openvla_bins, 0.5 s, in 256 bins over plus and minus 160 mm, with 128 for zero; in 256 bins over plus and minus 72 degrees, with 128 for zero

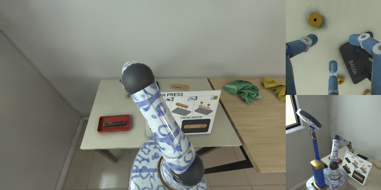R -70 -35 881, -8 32 95, 70 -66 28, 62, tips 0 -39 146, 33 19 147, -34 19 147. Base. Head -1 52. Camera 1595, 0 -62 -79

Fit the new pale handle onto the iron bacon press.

219 104 133 151 118 83 115 128 128 128 128 128 128 128 128 128 128 128 128 128 128
